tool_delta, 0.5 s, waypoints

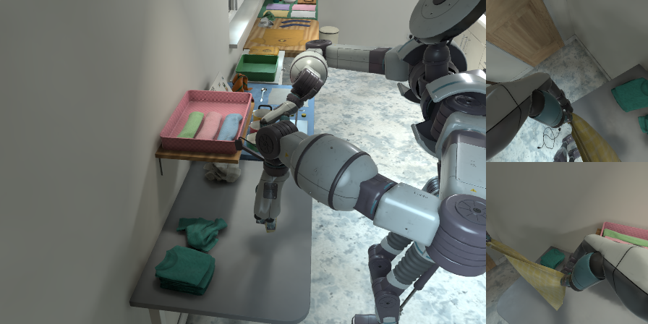R 103 756 1208, 1 88 -47, -100 -1 -3, 0, tips 22 47 154, 31 65 156, 6 61 154. L 57 759 871, 7 87 49, 13 -50 86, 0, tips 21 -51 153, 30 -67 155, 6 -62 154. Base. Camera 1892, -1 56 83, 100 1 0

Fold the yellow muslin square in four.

R496499498t501511496i499491497m501497499 L500500500500500500500t502478492i499516494m500506497 B500500500
